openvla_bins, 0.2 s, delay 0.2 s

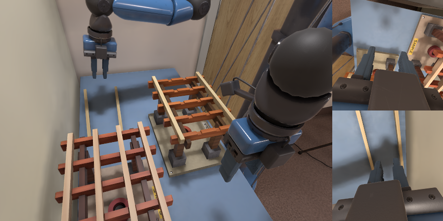R -228 -126 654, -23 75 62, -92 5 -40, 23. L 140 111 364, -8 73 68, -95 14 -27, 50. Base. Camera 1299, 8 -73 -68

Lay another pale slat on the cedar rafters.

109 150 150 127 123 131 62 128 128 128 128 128 128 135 128 128 128
